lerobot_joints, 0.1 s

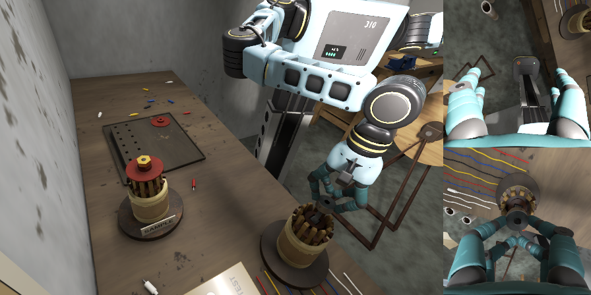R joints 78 34 -77 79 -101 94 -2, 555 -180 1049, 1 1 -100, -71 -71 -1, 28, tips 19 -22 130, 19 23 131, -19 7 127, -19 -7 127. L joints 121 43 -93 104 -64 101 -27, 421 151 1259, 0 0 -100, 0 -100 0, 112, tips 19 66 131, 19 -66 131, -19 -66 131, -19 66 131. Torso joints 807. Base. Camera 819 -469 1390, -76 13 -63, 7 99 11
{"right_j1.pos": 78.1, "right_j2.pos": 34.3, "right_j3.pos": -76.5, "right_j4.pos": 79.0, "right_j5.pos": -101.3, "right_j6.pos": 93.8, "right_j7.pos": -1.9, "right_grip.pos": 25, "right_thumb_x.pos": 18.6, "right_thumb_y.pos": -21.7, "right_thumb_z.pos": 130.5, "right_index_x.pos": 18.6, "right_index_y.pos": 22.6, "right_index_z.pos": 131.1, "right_middle_x.pos": -18.6, "right_middle_y.pos": 7.5, "right_middle_z.pos": 126.6, "right_ring_x.pos": -18.6, "right_ring_y.pos": -7.1, "right_ring_z.pos": 126.7, "left_j1.pos": 121.1, "left_j2.pos": 43.2, "left_j3.pos": -93.4, "left_j4.pos": 104.1, "left_j5.pos": -63.8, "left_j6.pos": 101.3, "left_j7.pos": -27.1, "left_grip.pos": 100, "left_thumb_x.pos": 18.6, "left_thumb_y.pos": 66.1, "left_thumb_z.pos": 131.0, "left_index_x.pos": 18.6, "left_index_y.pos": -66.1, "left_index_z.pos": 131.0, "left_middle_x.pos": -18.6, "left_middle_y.pos": -66.1, "left_middle_z.pos": 131.0, "left_ring_x.pos": -18.6, "left_ring_y.pos": 66.1, "left_ring_z.pos": 131.0, "t1.pos": 807.0, "forward.pos": 0.0, "left.pos": 0.0, "turn_left.pos": 0.0}

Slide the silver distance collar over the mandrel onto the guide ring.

{"right_j1.pos": 76.3, "right_j2.pos": 34.2, "right_j3.pos": -77.4, "right_j4.pos": 78.4, "right_j5.pos": -102.5, "right_j6.pos": 91.5, "right_j7.pos": -2.2, "right_grip.pos": 12, "right_thumb_x.pos": 18.6, "right_thumb_y.pos": -11.0, "right_thumb_z.pos": 127.5, "right_index_x.pos": 18.6, "right_index_y.pos": 5.0, "right_index_z.pos": 125.7, "right_middle_x.pos": -18.6, "right_middle_y.pos": 6.8, "right_middle_z.pos": 126.2, "right_ring_x.pos": -18.6, "right_ring_y.pos": -5.5, "right_ring_z.pos": 126.4, "left_j1.pos": 121.0, "left_j2.pos": 43.2, "left_j3.pos": -93.4, "left_j4.pos": 104.1, "left_j5.pos": -63.8, "left_j6.pos": 101.3, "left_j7.pos": -27.1, "left_grip.pos": 100, "left_thumb_x.pos": 18.6, "left_thumb_y.pos": 66.1, "left_thumb_z.pos": 131.0, "left_index_x.pos": 18.6, "left_index_y.pos": -66.1, "left_index_z.pos": 131.0, "left_middle_x.pos": -18.6, "left_middle_y.pos": -66.1, "left_middle_z.pos": 131.0, "left_ring_x.pos": -18.6, "left_ring_y.pos": 66.1, "left_ring_z.pos": 131.0, "t1.pos": 807.0, "forward.pos": 0.0, "left.pos": 0.0, "turn_left.pos": 0.0}
